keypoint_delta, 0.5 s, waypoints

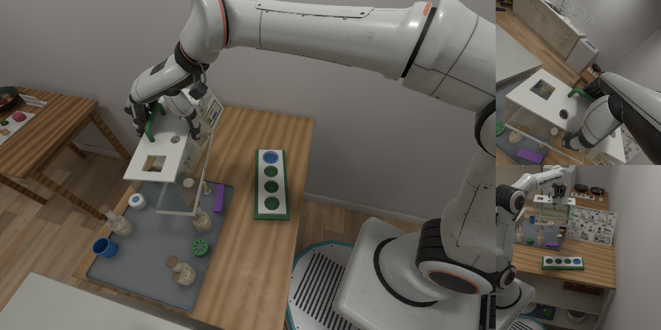R -210 402 385, -9 100 0, -99 -9 9, 109, tips 21 3 177, 30 138 180, 6 129 178, -18 132 173, -38 129 154. Base. Camera 791, -3 82 57, 100 4 0

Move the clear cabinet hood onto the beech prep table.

R559498611485499499516503503t501532499i500491501m500491499r500500500l498506498 B500500500
